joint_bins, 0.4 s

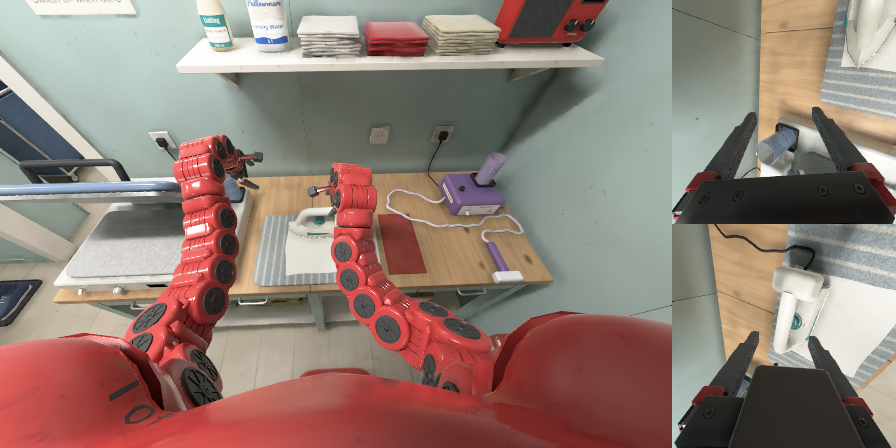R joints 16 14 -31 20 -41 -35 83, 697 -3 219, 40 20 -89, -90 -10 -43, 69. L joints 44 21 -25 14 -13 -31 91, 790 268 278, 54 -8 -84, -83 -19 -52, 78. Torso joints 824. Camera 159 -1 822, 59 -3 -80, -4 -100 0

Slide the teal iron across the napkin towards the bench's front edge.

130 129 135 118 140 138 159 220 128 128 128 128 128 128 128 247 128
